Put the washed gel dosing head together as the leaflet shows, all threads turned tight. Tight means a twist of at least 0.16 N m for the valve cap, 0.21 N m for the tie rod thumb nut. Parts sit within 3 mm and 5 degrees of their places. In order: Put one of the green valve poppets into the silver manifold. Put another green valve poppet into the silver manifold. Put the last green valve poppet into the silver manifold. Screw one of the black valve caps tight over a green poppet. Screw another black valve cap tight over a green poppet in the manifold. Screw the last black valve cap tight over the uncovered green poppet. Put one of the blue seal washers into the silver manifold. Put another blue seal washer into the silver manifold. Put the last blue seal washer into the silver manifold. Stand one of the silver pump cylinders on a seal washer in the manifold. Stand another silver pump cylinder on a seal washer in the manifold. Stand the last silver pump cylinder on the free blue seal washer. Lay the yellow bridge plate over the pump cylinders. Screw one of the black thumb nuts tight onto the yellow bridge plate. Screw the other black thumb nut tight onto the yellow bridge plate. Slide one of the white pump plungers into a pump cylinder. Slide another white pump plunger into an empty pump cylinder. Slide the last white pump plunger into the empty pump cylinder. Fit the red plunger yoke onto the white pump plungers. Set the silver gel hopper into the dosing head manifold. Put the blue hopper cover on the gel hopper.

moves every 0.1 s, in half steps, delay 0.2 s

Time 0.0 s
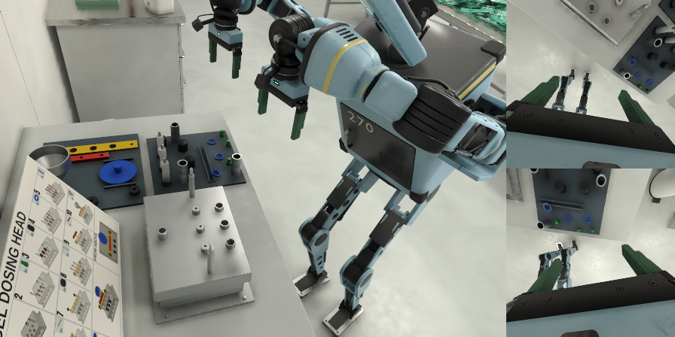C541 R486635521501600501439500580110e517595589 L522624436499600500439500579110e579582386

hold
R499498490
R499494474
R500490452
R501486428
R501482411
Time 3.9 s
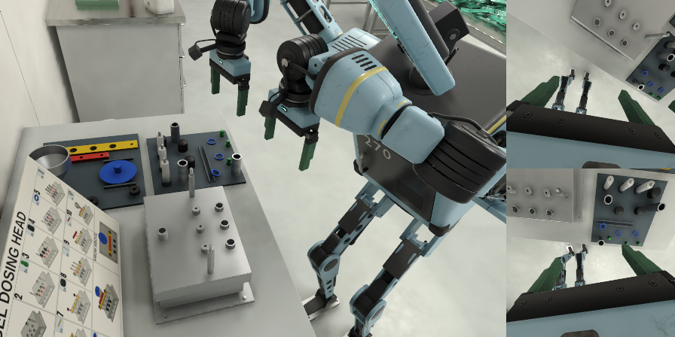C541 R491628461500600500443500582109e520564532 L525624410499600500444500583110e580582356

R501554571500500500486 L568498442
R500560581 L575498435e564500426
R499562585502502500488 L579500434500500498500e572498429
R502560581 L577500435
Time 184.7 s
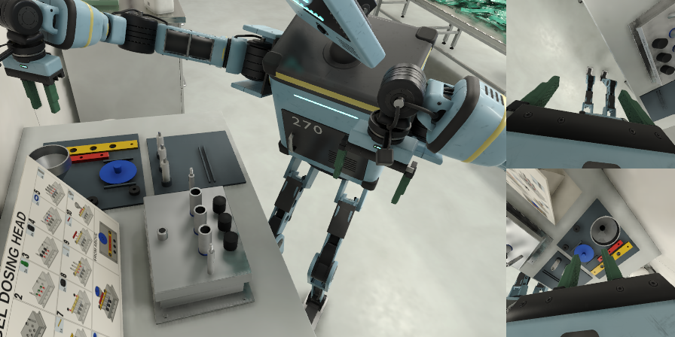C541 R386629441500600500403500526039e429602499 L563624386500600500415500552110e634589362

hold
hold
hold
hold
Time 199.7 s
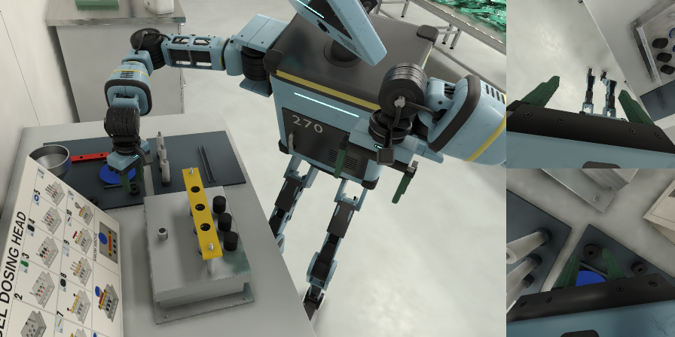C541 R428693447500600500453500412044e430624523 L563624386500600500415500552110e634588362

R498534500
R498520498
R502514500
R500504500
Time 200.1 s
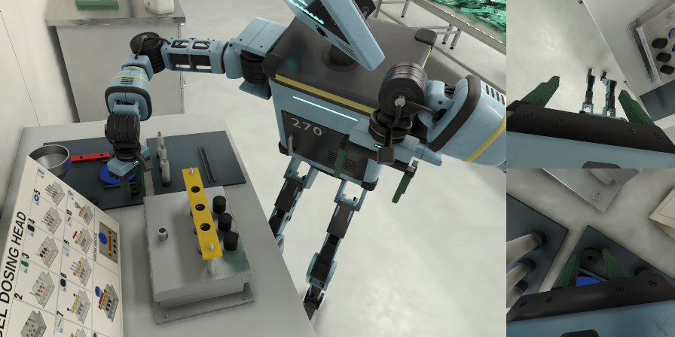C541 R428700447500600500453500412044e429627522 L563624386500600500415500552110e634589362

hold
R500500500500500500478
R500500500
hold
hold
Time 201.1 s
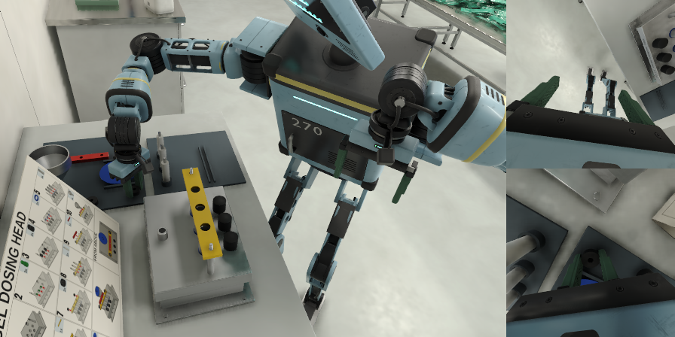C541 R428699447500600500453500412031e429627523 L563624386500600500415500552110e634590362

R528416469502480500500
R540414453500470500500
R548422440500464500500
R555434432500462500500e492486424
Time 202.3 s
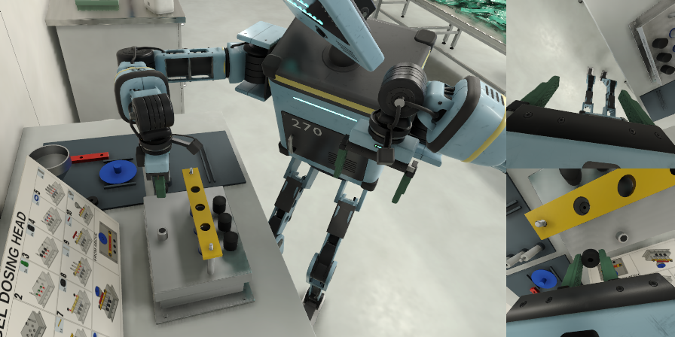C541 R461659406500600500526501403031e431619479 L563624386500600500415500552110e634590362

R565462420498462500500
R565466420498460500500
R565468420498462500500
R567474418498462500500
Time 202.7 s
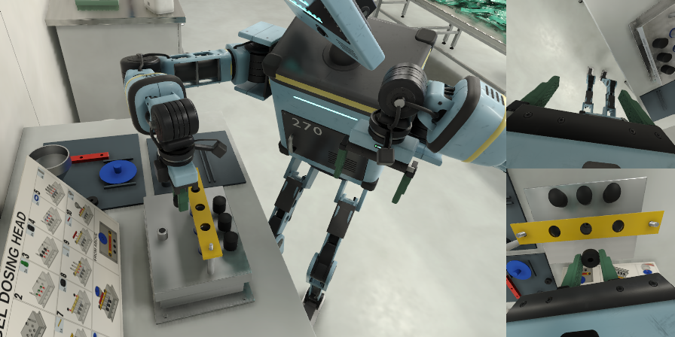C541 R473652391500600500550501413031e441614459 L563624386500600500415500552110e634590362

R565484420498464500500e570478422
R553504432500472500500
R539522451500480500500
R519530474
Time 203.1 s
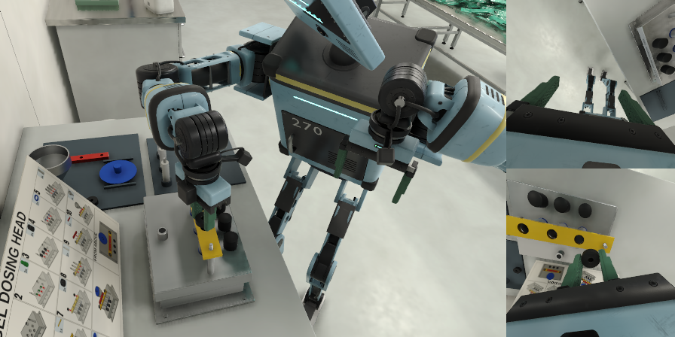C541 R487649374500600501570501429031e455610443 L563624386500600500415500552110e634589362

R507526493498498500500
R500518500
R500510500
R500504500
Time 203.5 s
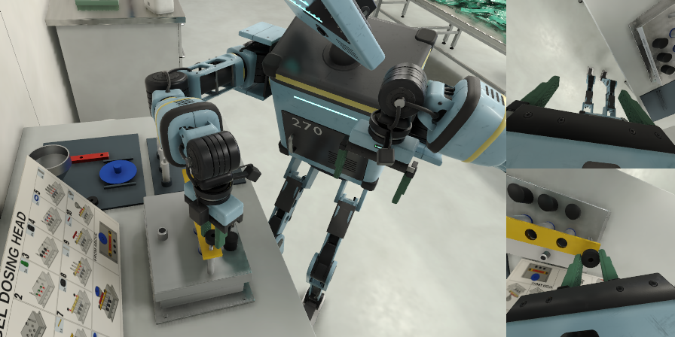C541 R489654371500600500573500432031e458613440 L563624386500600500415500552110e634589362

hold
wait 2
R496502499
R494504499
R494508499
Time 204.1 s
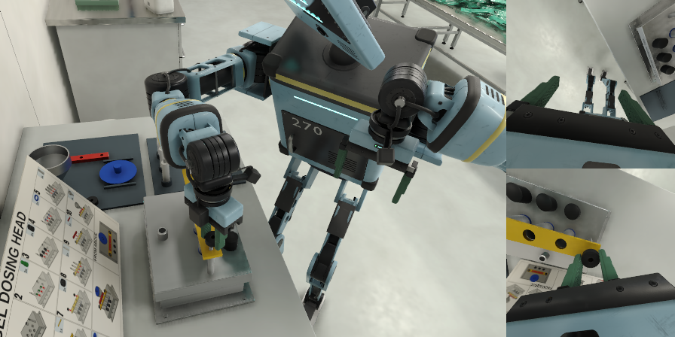C541 R489655371500600500573500432031e458613440 L563624386500600500415500552110e634589362

R498510500
R500510500
R500508500
R500508500
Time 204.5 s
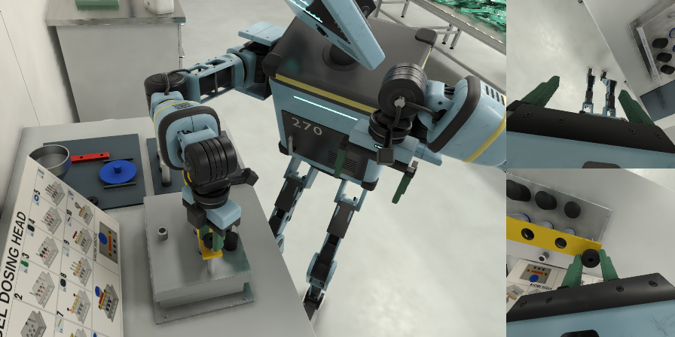C541 R488657371500600500573500432031e457615441 L563624386500600500415500552110e634589362

R500510500
R500510500
R500508500
R498506500
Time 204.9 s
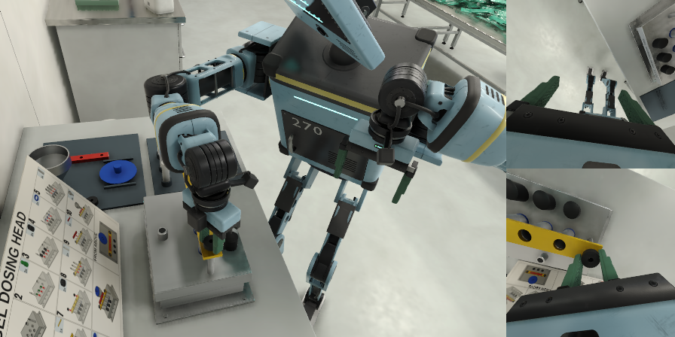C541 R488659371500600500573500432031e457616441 L563624386500600500415500552110e634589362

hold
hold
R498506500500544500500
R498506500502590500500e498498504
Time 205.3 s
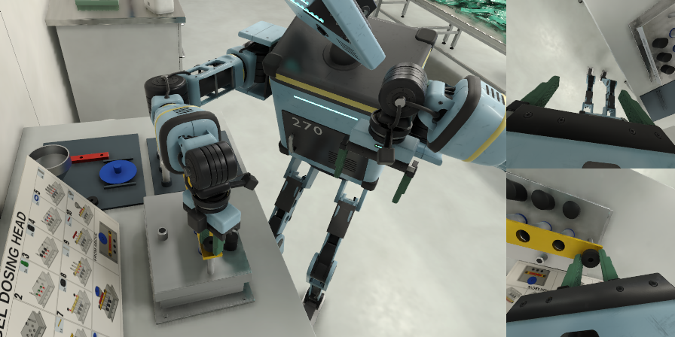C541 R488659371500600500573500432031e457616441 L563624386500600500415500552110e634589362

R498506500502608500500
R498506500502608500500
R498506500502610498500
R498506500502610498500e500502500
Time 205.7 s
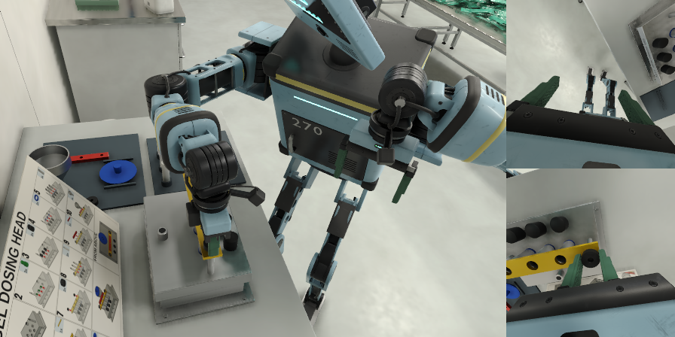C541 R488659371499600500501500400031e457616441 L563624386500600500415500552110e634590362

R498506500502610498500
R498506500502610498500
R498506500502608498500
R498506500502608498500e500500500
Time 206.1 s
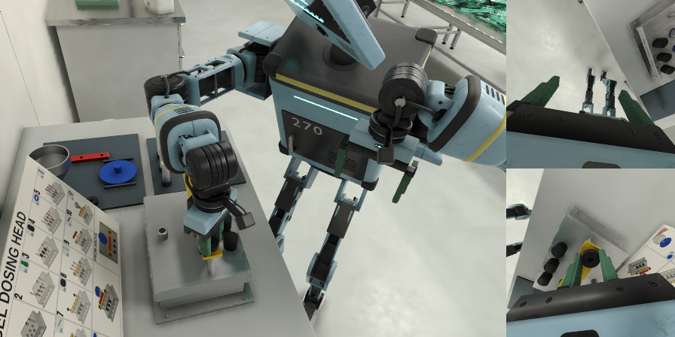C541 R488659371499600499429499430031e457616441 L563624386500600500415500552110e634589362

R498506500504610499500
R498506500502610496500
R498506500502610496500
R498506500502610496500e500502498
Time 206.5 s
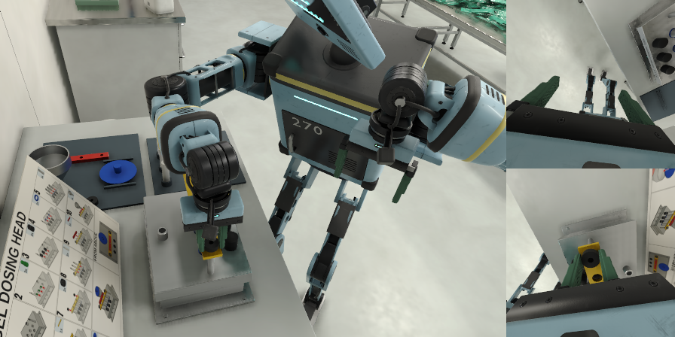C541 R488659371499600499400499492031e457616441 L563624386500600500415500552110e634589362

R498506500502610496500
R498506500502610496500
R498506500501608496500e498504502
R498506500500610498500
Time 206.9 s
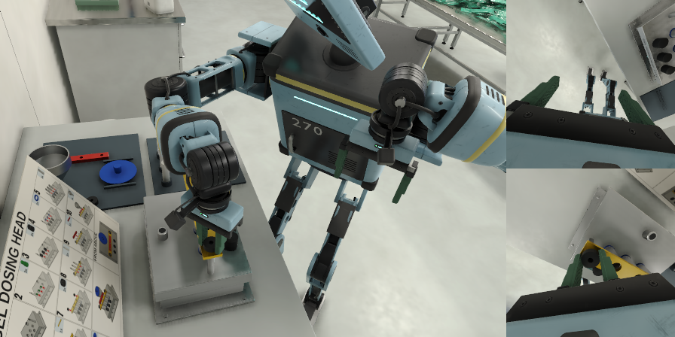C541 R488659371499600500432499573031e457617440 L563624386500600500415500552110e634590362

R498506500500610498500
R498506500500610498500
R498506500500610498500e498502500
R498506500500608498500
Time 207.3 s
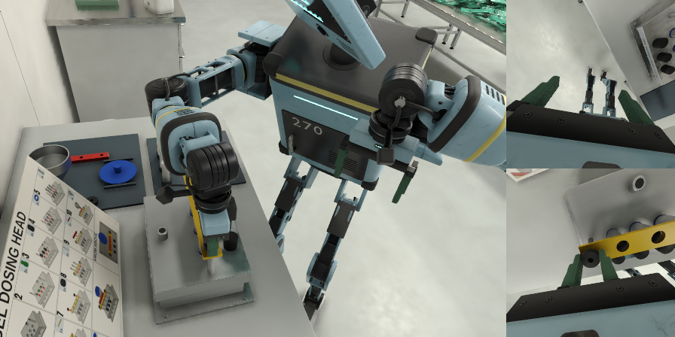C541 R489659371499600500496500600031e458618440 L563624386500600500415500552110e634589362

R498506500500608498500
R498506500500594498511
R498506500500520498500
R500504500500438500500e498494504
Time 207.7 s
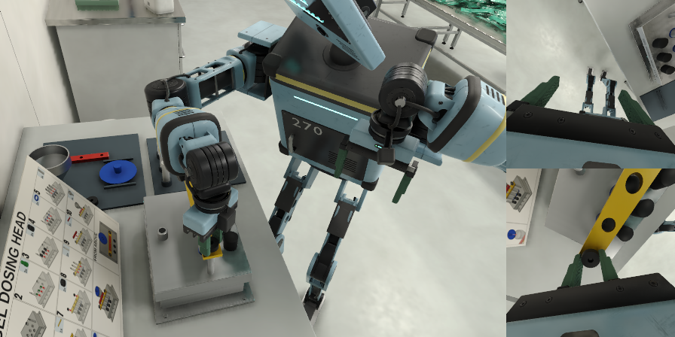C541 R488659371499600500565501576037e457618440 L563624386500600500415500552110e634589362

R500500500498396500500
R502498500498388500500
R500500500500388500500
R500500500500386502500e500496502
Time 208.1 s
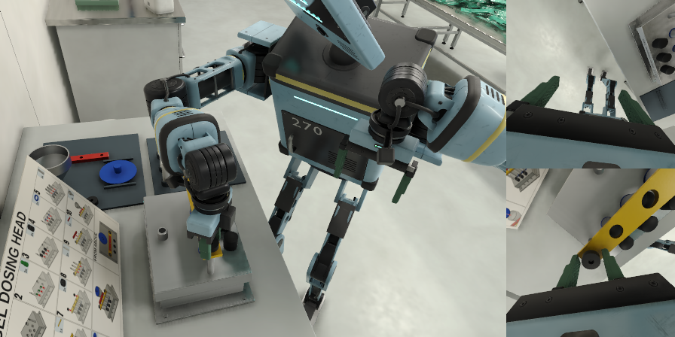C541 R488660371500600500510500599042e457618441 L563624386500600500415500552110e634589362

R500500500498386502500
R500498500498386500500
R500500500500386500500e500494502
R500500500500386500500
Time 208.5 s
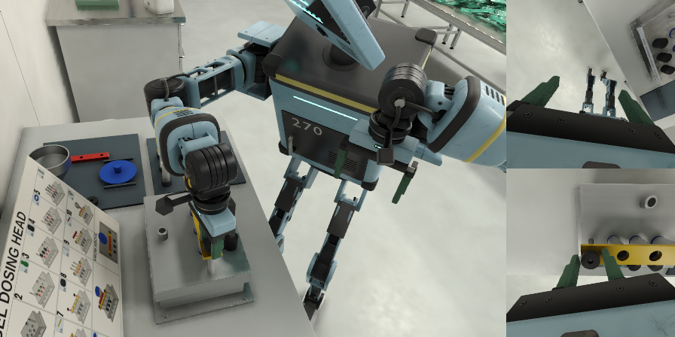C541 R488660371500600500425500566042e457618441 L563624386500600500415500552110e634589362

R500500500498388502500
R500502500498388502500
R500500500498388500500e498494502
R500500500500388500500
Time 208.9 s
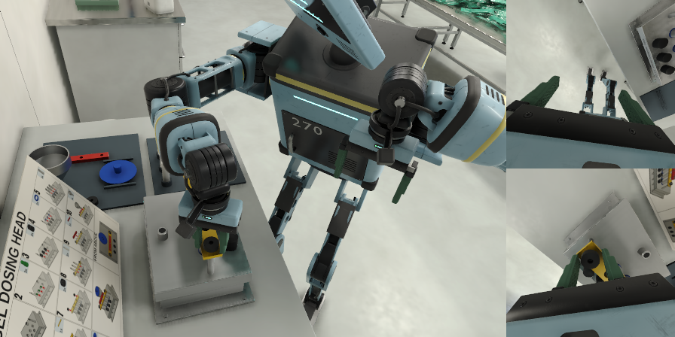C541 R488660371500600500400500499042e457617441 L563624386500600500415500552110e634589362

R500500500498388502500
R502500500498386502500
R500500500500388500500e500496502
R500500500500388500500
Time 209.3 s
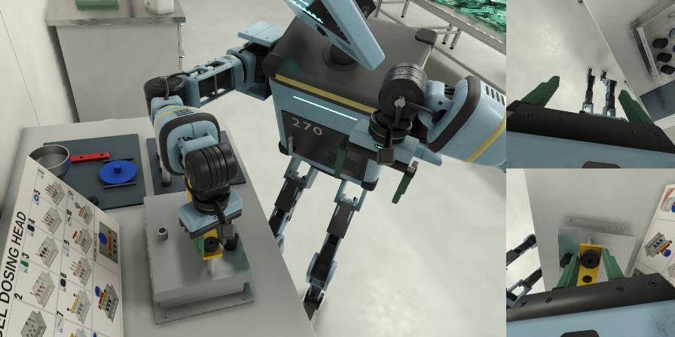C541 R488660371500600500434500425042e457617441 L563624386500600500415500552110e634589362

R500500500498388500500
R500500500498386502500e498498504
R500500500498386502500
R500500500498386500500
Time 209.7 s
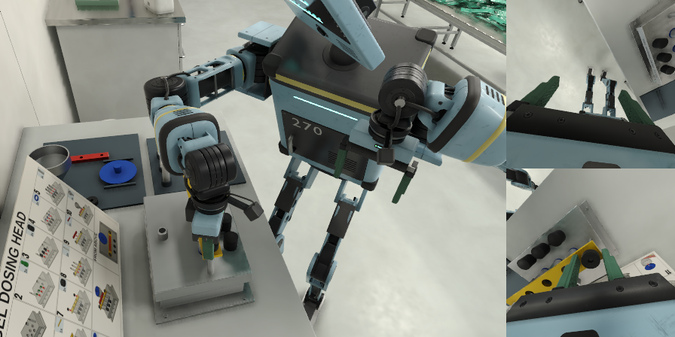C541 R488660371500600500521500402042e457616441 L563624386500600500415500552110e634589362

R500500500500388500500e500498502
R500500500498386502500
R500500500498386502500
R500502500500402500480
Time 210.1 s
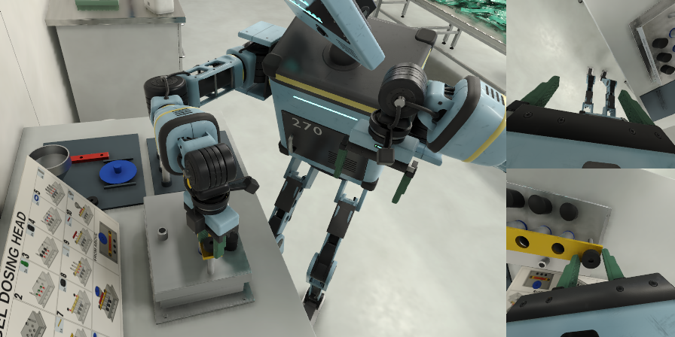C541 R488660371500600500581500442042e457616441 L563624386500600500415500552110e634589362

R500500500500480500500e500494500
R500500500500564500500
R498500500500606500500
R498500500502612500500
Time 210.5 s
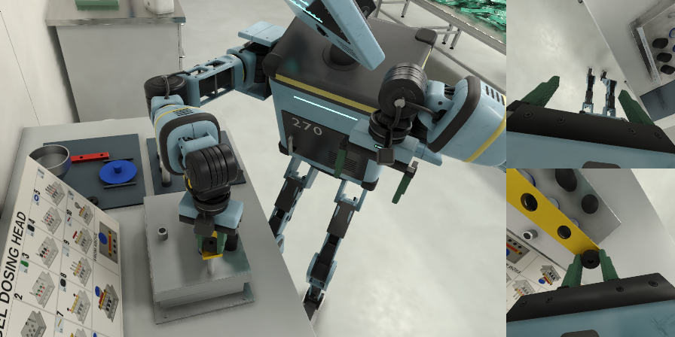C541 R488660371500600500585500448030e457616441 L563624386500600500415500552110e634589362

R498500500502614498500e500498500
R500500500502614498500
R498500500502612498500
R498500500502612498500
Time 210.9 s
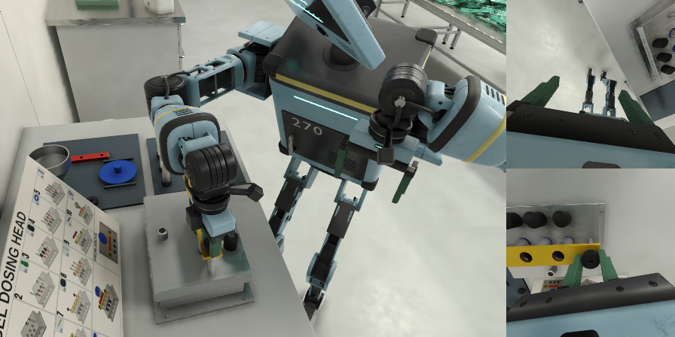C541 R488660371500600500528500404030e457616441 L563624386500600500415500552110e634589362

R498500500502614498500e500498500
R498500500502614498500
R498500500502614498500
R498500500502612498500e502500496
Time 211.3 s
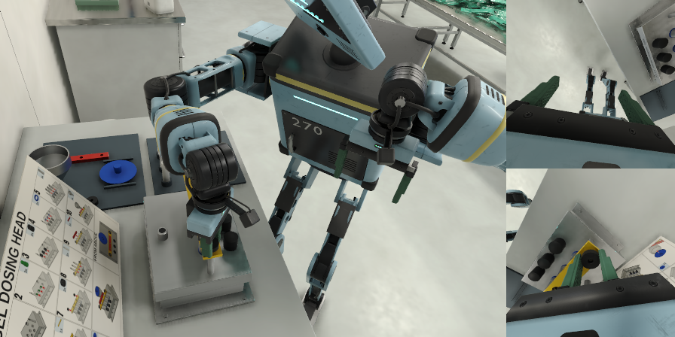C541 R488660371499600499447499415030e457616441 L563624386500600500415500552110e634589362

R500500500502612496500
R500500500502612496500
R498500500502614496500e500500500
R498500500502614496500
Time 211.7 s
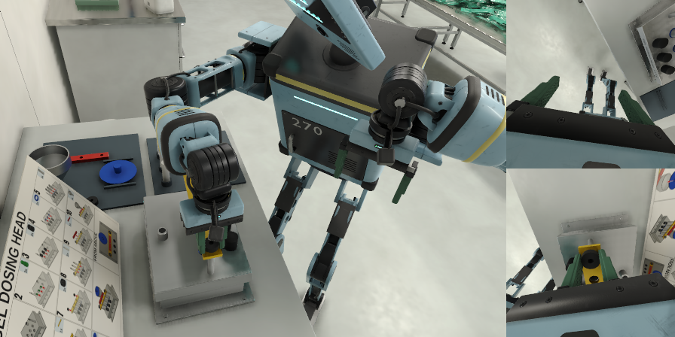C541 R488660371498600499400498492030e457617441 L563624386500600500415500552110e634589362

R498500500502612496500
R498500500501612496500e498502502
R498500500501612496500
R498500500500614498500
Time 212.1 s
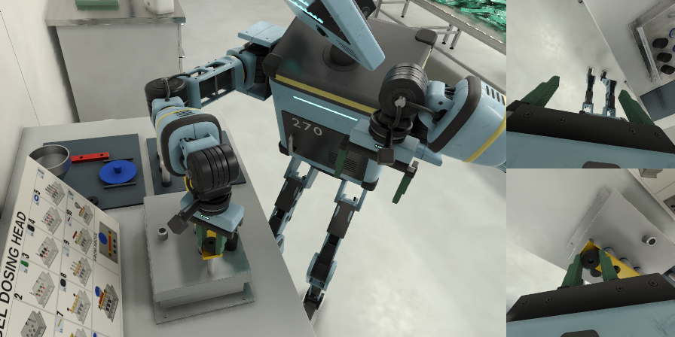C541 R488660371499600500427499568030e457617440 L563624386500600500415500552110e634590362

R498500500500614498500e498502502
R498500500500614498500
R498500500500612498500
R498500500500614498500e498502502
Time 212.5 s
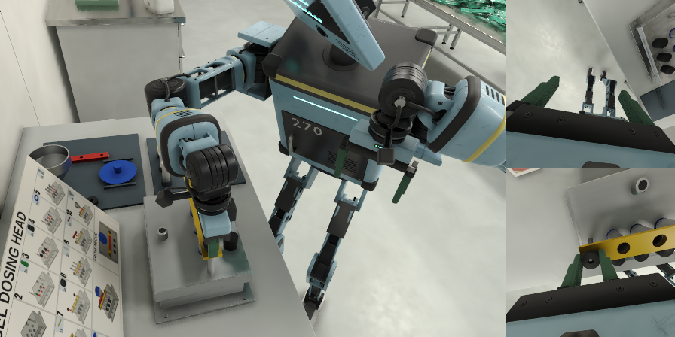C541 R488660371499600500502500600030e457618440 L563624386500600500415500552110e634590362

R498500500500612498500
R498500500500606498500
R498500500500568498500
R498500500500524498500
